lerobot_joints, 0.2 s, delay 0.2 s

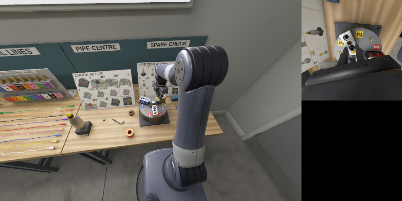R joints -5 31 87 0 62 72, 502 38 153, 0 0 -100, -92 -39 0, 24. Torso joints 538. Base. Head -5 50. Camera 18 147 699, 64 -6 -77, -9 -100 0
{"j1.pos": -4.9, "j2.pos": 30.9, "j3.pos": 87.1, "j4.pos": 0.0, "j5.pos": 62.2, "j6.pos": 71.8, "grip.pos": 21, "t1.pos": 538.1, "forward.pos": 0.0, "left.pos": 0.0, "turn_left.pos": 0.0, "pan.pos": -5.1, "tilt.pos": 50.1}

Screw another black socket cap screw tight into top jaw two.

{"j1.pos": -4.7, "j2.pos": 30.9, "j3.pos": 87.1, "j4.pos": 0.3, "j5.pos": 62.1, "j6.pos": 17.1, "grip.pos": 21, "t1.pos": 538.1, "forward.pos": 0.1, "left.pos": 0.0, "turn_left.pos": 0.0, "pan.pos": -5.1, "tilt.pos": 50.1}
